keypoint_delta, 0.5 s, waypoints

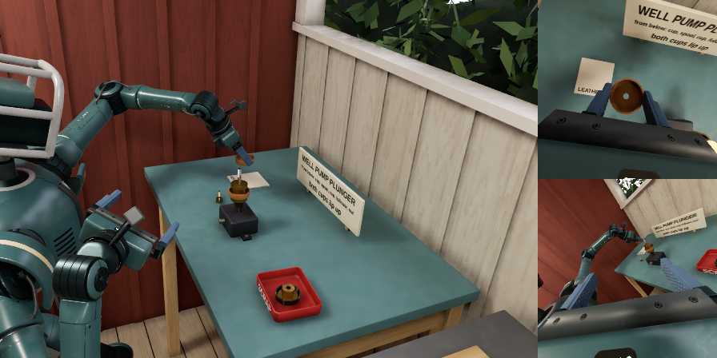R -202 475 761, 21 7 98, 90 38 -22, 110. L -39 611 1318, 54 82 22, 36 1 -93, 53. Base. Camera 748, 2 46 89, 100 -5 0

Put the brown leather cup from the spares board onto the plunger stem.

R500500500 L487425354490499465528500465
